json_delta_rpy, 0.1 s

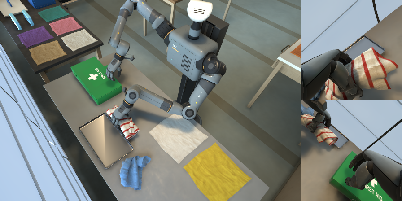R 481 -253 146, 1 1 -100, 100 8 1, 30, tips 16 24 123, 26 70 124, 6 70 125, -15 70 121. L 628 12 79, 0 -1 -100, -100 -3 0, 70, tips 17 7 123, 27 -80 125, 6 -79 125, -15 -79 121. Base. Camera 893 604 1106, -40 -46 -80, -78 63 3

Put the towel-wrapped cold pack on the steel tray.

{"left": {"position": {"x": 14.8, "y": 0.8, "z": 0.0}, "rotation": {"roll": 0.0, "pitch": -0.1, "yaw": -0.5}, "grip": 0.57}}
